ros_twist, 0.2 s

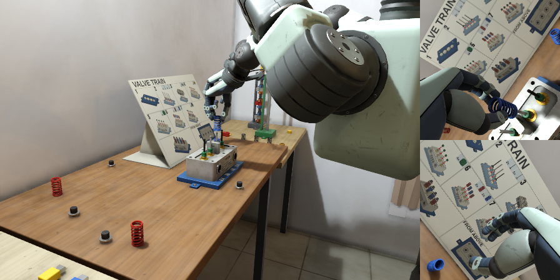R 662 -153 190, 0 1 -100, 86 52 1, 34, tips 12 16 104, 20 63 105, 5 63 105, -8 34 55. L 503 -19 171, 0 0 -100, -97 -24 0, 18, tips 13 -24 104, 20 -55 105, 5 -55 105, -8 -34 52. Base. Camera -137 584 350, 72 -64 -27, -66 -75 3

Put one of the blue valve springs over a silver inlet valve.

right_twist: {linear: {x: 0.000, y: 0.000, z: 0.000}, angular: {x: 0.00, y: 0.00, z: 0.00}}
right_gripper: {position: 0.034}
right_thumb: {thumb_x: 0.000, thumb_y: 0.000, thumb_z: 0.000}
right_index: {index_x: 0.000, index_y: 0.000, index_z: 0.000}
right_middle: {middle_x: 0.000, middle_y: 0.000, middle_z: 0.000}
right_ring: {ring_x: 0.000, ring_y: 0.000, ring_z: 0.000}
left_twist: {linear: {x: 0.004, y: -0.002, z: -0.004}, angular: {x: 0.02, y: -0.03, z: 0.04}}
left_gripper: {position: 0.014}
left_thumb: {thumb_x: 0.000, thumb_y: 0.000, thumb_z: 0.000}
left_index: {index_x: 0.000, index_y: 0.000, index_z: 0.000}
left_middle: {middle_x: 0.000, middle_y: 0.000, middle_z: 0.000}
left_ring: {ring_x: 0.000, ring_y: 0.000, ring_z: 0.000}
cmd_vel: {linear: {x: 0.000, y: 0.000}, angular: {z: 0.00}}
